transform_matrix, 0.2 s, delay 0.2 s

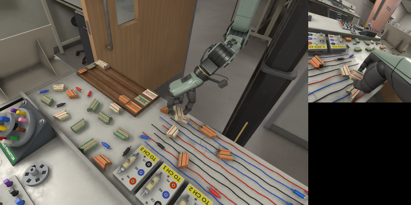R 163 364 80, -9 15 -98, 86 52 0, 16, tips 20 32 148, 20 80 150, 8 53 77, -13 51 68. Base. Camera 26 851 637, 32 -62 -72, -87 -49 3
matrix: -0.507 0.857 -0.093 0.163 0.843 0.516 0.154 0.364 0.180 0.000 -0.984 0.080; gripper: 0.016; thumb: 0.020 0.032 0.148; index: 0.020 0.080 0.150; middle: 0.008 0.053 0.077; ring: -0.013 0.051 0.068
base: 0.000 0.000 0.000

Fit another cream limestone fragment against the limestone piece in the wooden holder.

matrix: -0.220 0.975 -0.043 0.229 0.960 0.224 0.169 0.344 0.174 -0.004 -0.985 0.086; gripper: 0.001; thumb: 0.021 0.046 0.144; index: 0.023 0.065 0.146; middle: 0.008 0.054 0.076; ring: -0.013 0.052 0.068
